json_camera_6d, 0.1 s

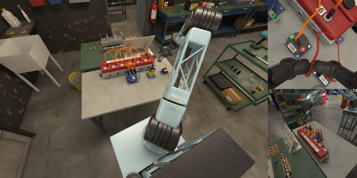R 279 -329 1139, -32 30 90, 45 -78 42, 4, tips 0 -16 157, 30 95 176, 0 11 159, -30 99 175. Base. Camera 974, 0 -59 -81
{"arm": {"position": [0.279, -0.329, 1.139], "rotation": [-0.830, -0.545, -0.119, 0.453, -0.784, 0.424], "gripper": 0.004, "thumb": [0.000, -0.016, 0.157], "index": [0.030, 0.095, 0.176], "middle": [0.000, 0.011, 0.159], "ring": [-0.030, 0.099, 0.175]}, "base": [0.000, 0.000, 0.000]}

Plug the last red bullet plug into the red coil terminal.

{"arm": {"position": [0.274, -0.322, 1.145], "rotation": [-0.791, -0.481, -0.377, 0.291, -0.839, 0.459], "gripper": 0.000, "thumb": [0.000, 0.003, 0.145], "index": [0.030, 0.095, 0.176], "middle": [0.000, -0.017, 0.138], "ring": [-0.030, 0.098, 0.176]}, "base": [0.000, 0.000, 0.000]}
